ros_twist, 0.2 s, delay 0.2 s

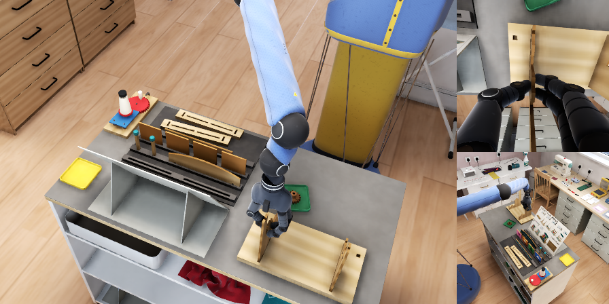R 999 -50 984, 6 7 -100, -4 100 7, 0, tips 0 -13 176, 15 10 177, -15 10 178. Base. Camera 1704 129 2095, -61 -27 -74, -44 90 3

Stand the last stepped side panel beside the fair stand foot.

twist: {linear: {x: -0.014, y: 0.000, z: -0.012}, angular: {x: -0.02, y: -0.14, z: 0.01}}
gripper: {position: 0.000}
thumb: {thumb_x: 0.000, thumb_y: 0.000, thumb_z: 0.000}
index: {index_x: 0.000, index_y: 0.000, index_z: 0.000}
middle: {middle_x: 0.000, middle_y: 0.000, middle_z: 0.000}
cmd_vel: {linear: {x: 0.000, y: 0.000}, angular: {z: 0.00}}
